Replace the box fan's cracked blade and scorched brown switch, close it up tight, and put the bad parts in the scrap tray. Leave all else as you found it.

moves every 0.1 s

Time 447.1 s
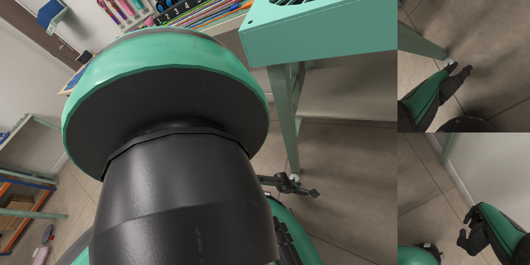C545 R546631189467594493593532484005t518532606i518561608m507544574r490540566l479539560e471587145 L497728292474583451461445426050t569412586i534354593m504340593r477352594l451376582e463598290 E580549

L500500500m500509512
Lm500507509
Lm500502502
hold
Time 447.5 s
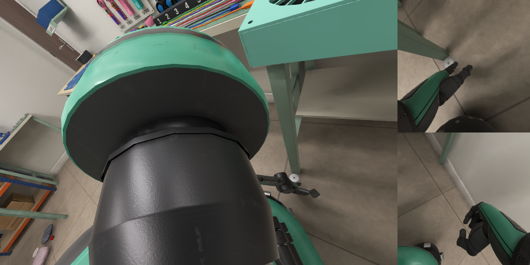C545 R546631189467594493593532484005t518532606i518561608m507544574r490540566l479539560e471587145 L497728292474583451461445426045t569412586i534354593m504351608r477352594l451376582e463598290 E580549

hold
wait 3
L500502501
L501504503
L501504503
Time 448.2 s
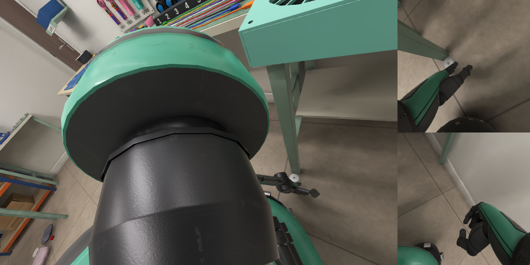C545 R546631189467594493593532484005t518532606i518561608m507544574r490540566l479539560e471587145 L498729293474583451461445426044t569412586i534354593m504352609r477352594l451376582e465598290 E580549

L501504503
L501503503
L501502502
hold
